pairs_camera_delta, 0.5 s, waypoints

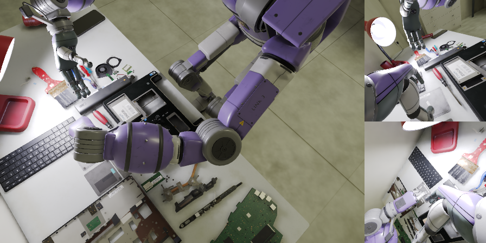R -264 -111 697, 69 71 -16, -45 59 67, 96, tips 15 -12 123, 21 106 124, 4 106 125, -13 107 122. L -255 50 774, 2 40 92, 70 65 -30, 41, tips 15 -8 117, 15 -85 118, 6 -43 74, -10 -40 66. Base. Camera 788, 8 -45 -89

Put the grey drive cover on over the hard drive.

R: position x=+8 y=+4 z=-8 rotation rx=+1.6 ry=+13.2 rz=-1.3 thumb thumb_x=+0 thumb_y=+0 thumb_z=+0 index index_x=+0 index_y=+0 index_z=+0 ring ring_x=+0 ring_y=+0 ring_z=+0 | L: position x=-7 y=+31 z=+45 rotation rx=+0.4 ry=+2.6 rz=+4.6 grip=+1 thumb thumb_x=+0 thumb_y=+0 thumb_z=+0 index index_x=+0 index_y=+0 index_z=+0 middle middle_x=+0 middle_y=+0 middle_z=+0 ring ring_x=+0 ring_y=+0 ring_z=+0 | base forward=+0 left=+0 turn_left=+0.0
